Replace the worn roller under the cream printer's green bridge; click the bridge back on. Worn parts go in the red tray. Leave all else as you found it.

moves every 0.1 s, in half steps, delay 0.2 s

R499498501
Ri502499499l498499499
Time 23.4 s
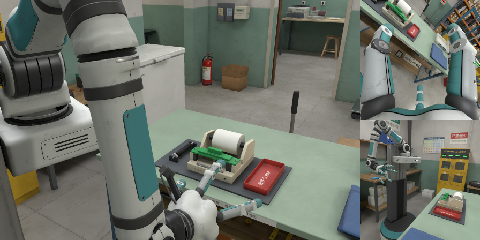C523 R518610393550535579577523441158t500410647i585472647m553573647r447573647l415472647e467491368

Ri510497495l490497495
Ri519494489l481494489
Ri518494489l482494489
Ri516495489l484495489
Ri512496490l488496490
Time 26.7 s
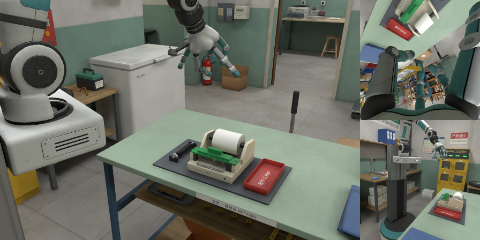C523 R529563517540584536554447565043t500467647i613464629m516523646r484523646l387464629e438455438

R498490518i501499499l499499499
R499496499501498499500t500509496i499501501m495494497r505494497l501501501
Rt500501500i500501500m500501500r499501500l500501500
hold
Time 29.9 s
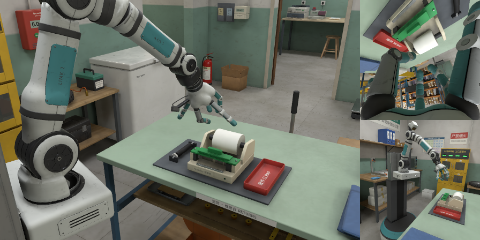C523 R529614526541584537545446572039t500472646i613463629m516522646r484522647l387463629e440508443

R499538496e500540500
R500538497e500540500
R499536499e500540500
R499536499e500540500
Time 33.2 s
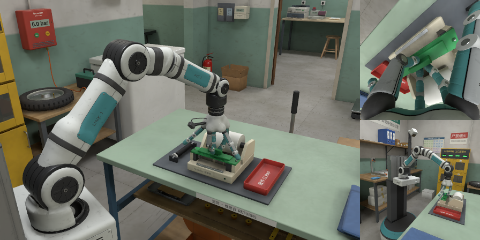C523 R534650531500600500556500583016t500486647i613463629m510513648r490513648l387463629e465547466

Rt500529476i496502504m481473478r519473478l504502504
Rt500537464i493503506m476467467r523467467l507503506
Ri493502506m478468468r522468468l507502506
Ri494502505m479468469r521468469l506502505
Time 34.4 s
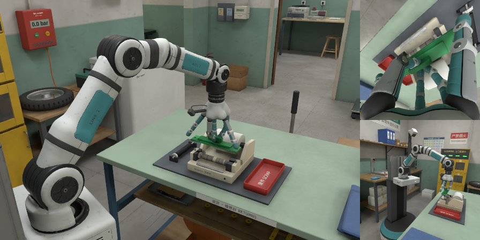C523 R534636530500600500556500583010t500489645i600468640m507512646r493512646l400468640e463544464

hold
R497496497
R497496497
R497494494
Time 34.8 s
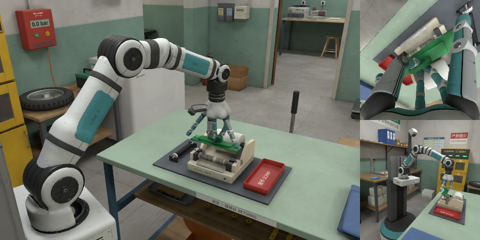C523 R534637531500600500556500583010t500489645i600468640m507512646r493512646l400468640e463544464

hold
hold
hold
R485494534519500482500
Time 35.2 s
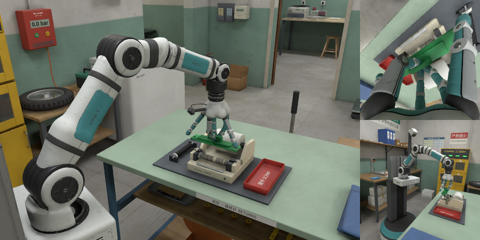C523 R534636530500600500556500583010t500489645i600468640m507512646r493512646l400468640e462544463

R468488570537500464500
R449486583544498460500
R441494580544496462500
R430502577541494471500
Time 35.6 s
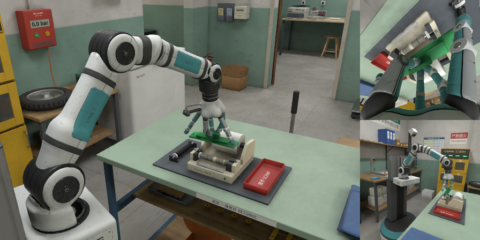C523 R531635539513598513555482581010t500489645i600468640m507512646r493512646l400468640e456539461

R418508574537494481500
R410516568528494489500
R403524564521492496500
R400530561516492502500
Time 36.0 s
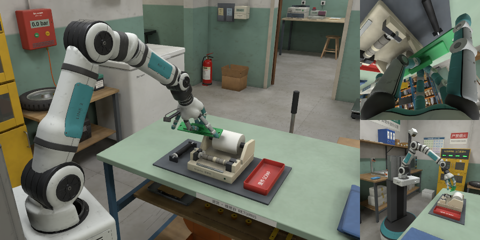C523 R517635557532585542545447572010t500489645i600468640m507512646r493512646l400468640e444533458

R399536556510492507500
R397540549500492511500
R397544544493496515500
R400548538483498520500
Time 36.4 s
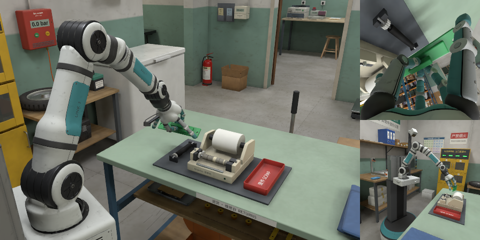C523 R495642571530580553541439568010t500489645i600468640m507512646r493512646l400468640e440534463

R406550532473500521500
R415552521460504522500
R422554512452506522500
R435552502450506520500
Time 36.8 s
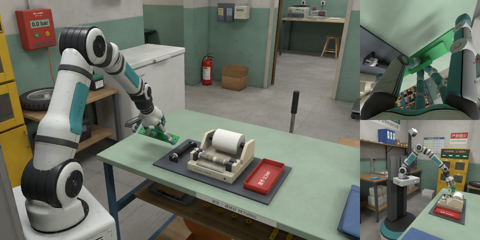C523 R473654580518589542548455576010t500489645i600468640m507512646r493512646l400468640e436539473

R451546495454506519500
R473534493473504512500
R492522494491502506500t500529476m483475478r517475478
R500510494t500511493m494490494r506490494
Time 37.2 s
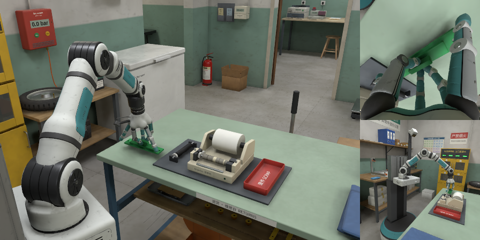C523 R458666580504600506556492583010t500489645i600468640m507512646r493512646l400468640e436553489

R501506496500500500500t500499500m500500501r500500501
Rm500501500r500501500
Rt500500499m500501499r500501499
Rm500500499r500500499
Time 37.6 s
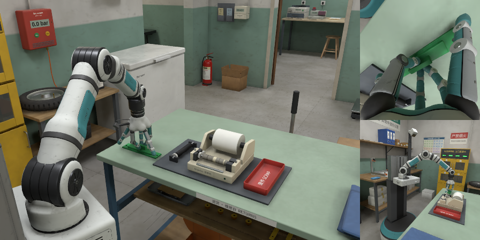C523 R457670580502600502557497582013t500486646i600468640m507513647r492513647l400468640e436556492

Rt500499499m502502499r498502499
Rt500494500i504499497m505505499r495505499l496499497
Rt500491500i507498494m506505499r495505499l493498494
R501498499t500493501i510497492m504503500r496503500l490497492
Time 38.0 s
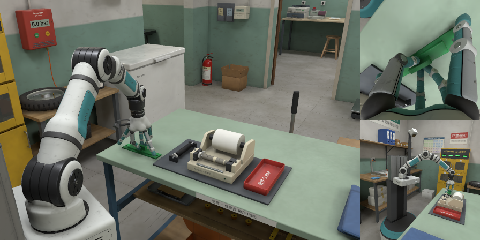C523 R457670580502600502556497582016t500486645i600468640m508514647r492514647l400468640e436556492

Rt500497501i509497493m502501501l492497493
Ri507497494l493497494
hold
Ri502499498l497499497
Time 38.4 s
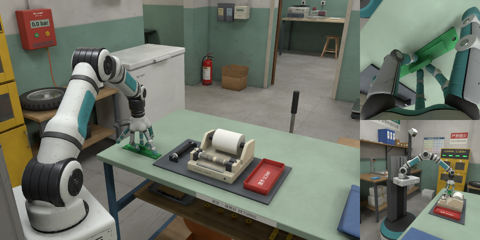C523 R457670580502600502556497582029t500478646i609465633m513518646r487518646l392465633e436556492

hold
R500494497t500496500m502503500r498503500
R500490497t500494500m503504500r497504500
R500482497
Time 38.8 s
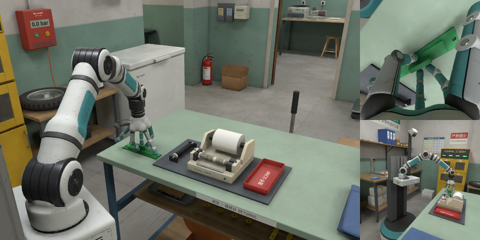C523 R457670580502600502556497582030t500477646i612463630m513519647r487519646l388463630e436556492

R500472497
R513460496510500496500
R534450492530500491500
R555444482543498484500
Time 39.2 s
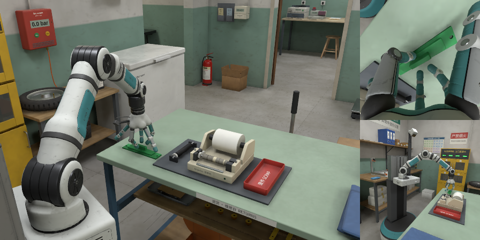C523 R458664580504600505556494582039t500472646i613463629m516522647r484522646l388463629e436553489

R571444470546498481500
R580448459543500481500
R587452443537502481500
R589458431529504481500
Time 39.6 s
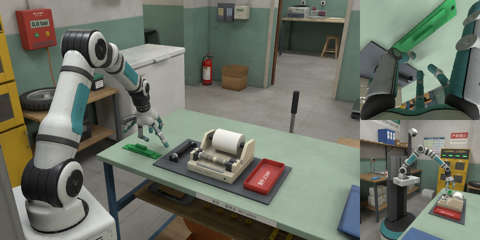C523 R471654576514593533553465577039t500472646i613463629m516522647r484522646l388463629e436541476

R590464421520504481500
R592472419512504483500
R593480418503506486500
R596488418497506489500
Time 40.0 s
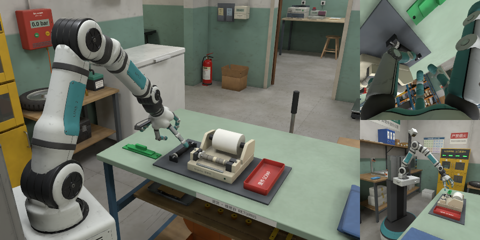C523 R491645562527582550548443567039t500472646i613463629m516522647r484522646l388463629e438532459

R599492418493506490500
R597496419487506493500
R593502424485504496500
R589508431484502501500
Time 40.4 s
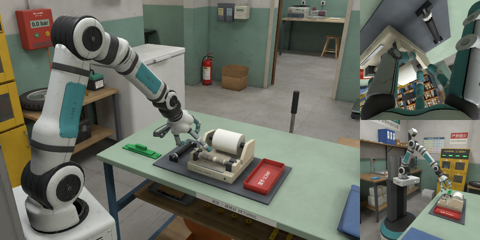C523 R513643544536581547546441566039t500472646i613463629m516522647r484522646l388463629e441530452

R580508439484502504500
R557506456487502504500
R524502479
hold
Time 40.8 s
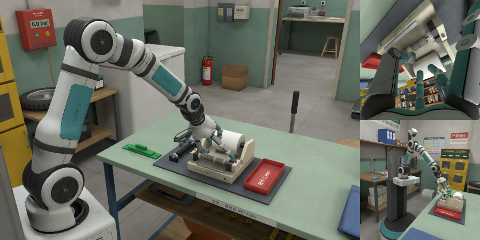C523 R531645530535586537548450572039t500472646i613463629m516522647r484522646l388463629e448531450

R497498497
hold
R501504499499500501500t500503500m499498500r501498500
R503512503496500504500t500502499m498497499l501500501
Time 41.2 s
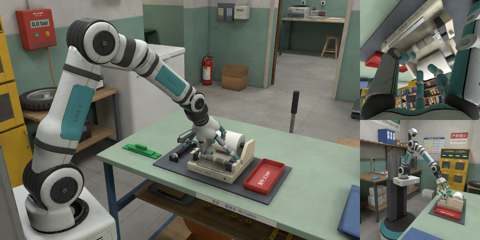C523 R533645529535587535548451573039t500472646i613463629m516522647r484522646l388463629e449532451

R504520504493500510500t500501500m499499500r500500501l499500500
R504522504490498515500t500501500m499499500r501500500
R506526503486498522500t500504499i499501501m498497499r502498499l502501502
R508530503481498527500t500499500i500500499m500499500r500499500l501500501
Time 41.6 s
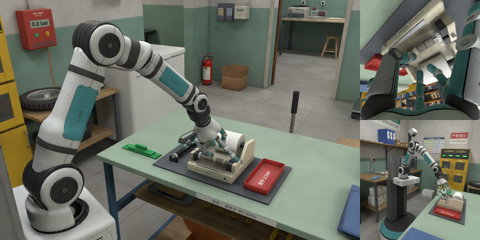C523 R533649530530590531551457575036t500474646i613463629m515520646r484521647l387463629e452534453

R507530502484498521500t500502499i500501500m498498499r502497499
R501528499493498510500t500499501i501500499m500500501r500500501
R497522497t500503501m498497501r502497501
R499516496r502497501l499500499
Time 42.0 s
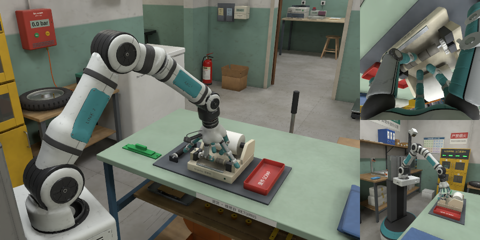C523 R534656531515597521555474580032t500475645i612464630m514519646r486520646l388464630e460540459

R500508497t500504501m497496500r503496500
Rt500505500m496495499r504495499
Rt500505500m499499500r504495500
Rt500506500r502497500
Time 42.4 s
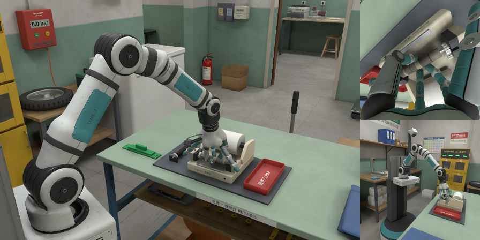C523 R534659530515597521555474580026t500479647i613464629m512516647r488517647l389464631e462542461

Rt500502498m498497498r501498498
Rt500505496i497501503m496493496r503495496l500500499
Rt500507495i494502505m494491495r505493495l504501503
Rm495492496l506502505
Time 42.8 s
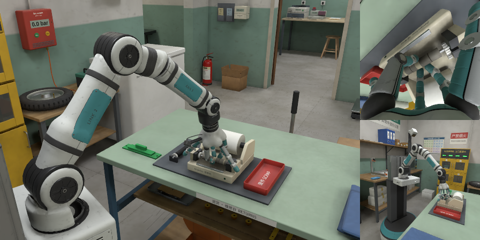C523 R534659530515597521555474580023t500481647i613464629m511516647r489516647l389464631e462542461

Ri494502505m496493497l506502505
R500492497i494502505r504494497l504501503
R500484497i494502505r503494497
R500472497i494502504l502501501
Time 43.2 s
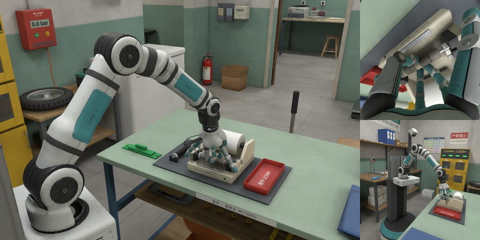C523 R534659531515597521555474580020t500482646i606466635m510515647r490515646l398467638e462542461

R500462497i493502504
R500456497i493502504
R503454497501498496500i493502504
R514452492506486480500i493502504
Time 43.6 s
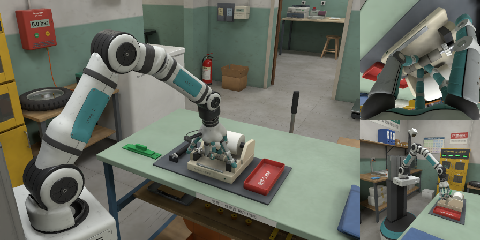C523 R534653530515597521555474580020t500481646i598468640m510514647r491514646l404469642e460540459

R530450485509474461500
R546452478506464452500
R557458475499458450500i497501501r501495498
R567466474489456455500
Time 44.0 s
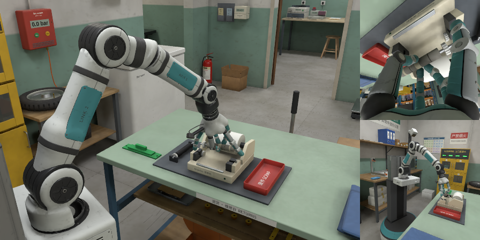C523 R541642528533589530531460586020t500481646i591471644m510514647r491514646l405469643e453534452

R571472473481454457500
R577482473475454463500
R577492473469454468500
R577508476462452473500
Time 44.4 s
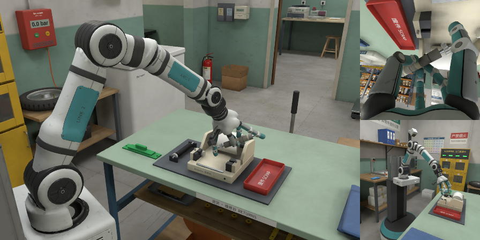C523 R555636524548581534492465593020t500481646i589471645m510515647r490514646l405469643e454533450

R572522480459452478500
R564536485456454487500m497493496
R555544488453456495500
R543552489450460503500
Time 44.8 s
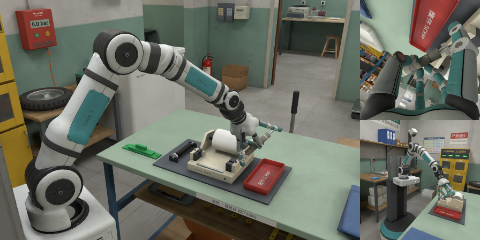C523 R572639520551581529454497589020t500481646i589471645m510515647r490514646l405469643e463539452

R531554489447464512500
R517552489447468518500
R507546487450474518500
R499526490469486511500m498492496
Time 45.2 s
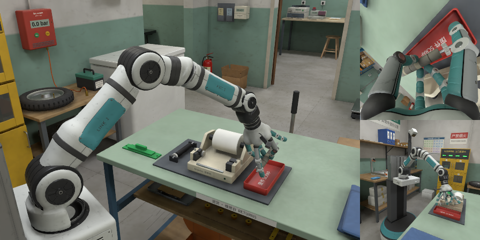C523 R581652517540591510429524566020t500481646i589471645m510514647r490514646l405469643e475551459

R497506494489496503500
hold
R499498499
hold
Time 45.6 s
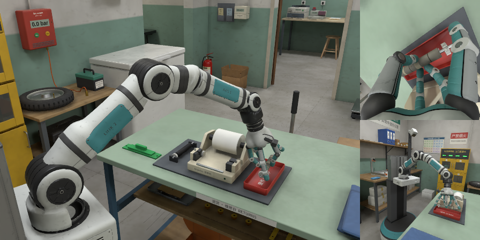C523 R581657515533594495421531554020t500481646i589471645m510514647r490514646l405469643e481560465

hold
R500498500
R500500500
hold
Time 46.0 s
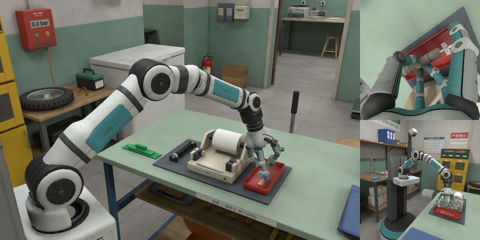C523 R581657515533594495422531554020t500481646i589471645m510514647r490514646l405469643e481560465

R499498499
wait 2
R503514500499502504500t500506497m499493497r499496498
R507532502494504508500t500505498i501499499m499494498r499496499
R507540499486506511500i503499499m499495498r498497499l494498496
